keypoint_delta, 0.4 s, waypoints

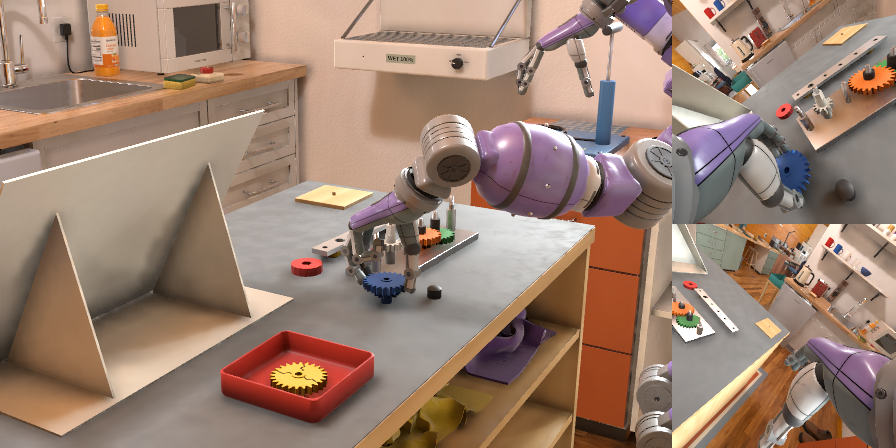R 396 274 1624, 0 100 0, -95 0 32, 96, tips 15 -12 123, 21 106 124, 4 106 125, -13 107 122. L 62 452 1153, 0 100 0, 82 0 -58, 57, tips 16 -6 124, 24 -78 125, 6 -77 125, -10 -40 61. Base. Camera 489, 0 31 95, 100 1 0

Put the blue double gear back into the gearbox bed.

R500500500 L500496500489500508511500492t501485499i499507499m500509498r500499496 B500500500
